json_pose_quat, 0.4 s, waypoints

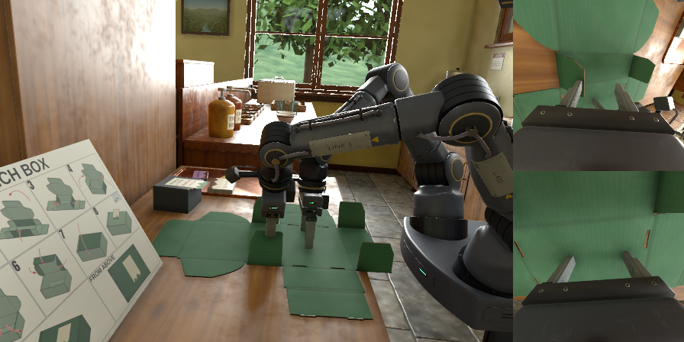R 478 40 15, 0 0 -100, 0 -100 0, 91. L 575 132 90, 0 -50 -87, 0 -87 50, 62. Base. Camera 603 945 419, 1 -97 -26, -100 -3 5
{"right": {"position": [0.478, 0.040, 0.015], "rotation": [0.000, -1.000, -0.002, 0.000], "gripper": 0.091}, "left": {"position": [0.575, 0.132, 0.090], "rotation": [0.258, 0.966, 0.000, 0.000], "gripper": 0.062}, "base": [0.000, 0.000, 0.000]}

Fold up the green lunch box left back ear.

{"right": {"position": [0.478, 0.039, 0.004], "rotation": [0.002, -1.000, -0.002, 0.001]}, "left": {"position": [0.576, 0.104, 0.056], "rotation": [0.315, 0.949, 0.000, 0.000]}}
